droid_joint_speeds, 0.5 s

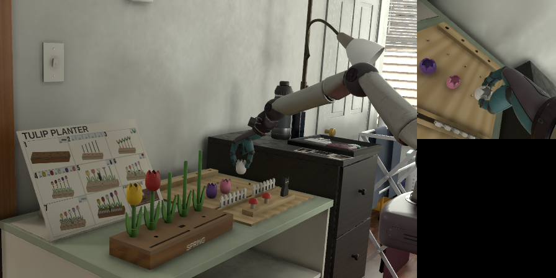R joints 29 61 19 52 -3 33 -24, 763 -205 103, 0 0 -100, 100 1 0, 29, tips 15 24 124, 24 68 126, 6 68 125, -10 43 56, -22 42 51. Torso joints 614. Base. Camera -197 1248 495, 60 -78 -17, -79 -61 5

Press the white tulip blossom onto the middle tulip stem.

[-0.38, -0.38, -0.19, 0.38, -0.04, -0.08, 0.42, 0.85, 0.000, -0.004, 0.000, -0.001, 0.002, -0.001, 0.000, 0.000, -0.001, 0.000, 0.000, 0.000, 0.000, 0.000, 0.000, 0.000, 0.000, 0.000, 0.000]
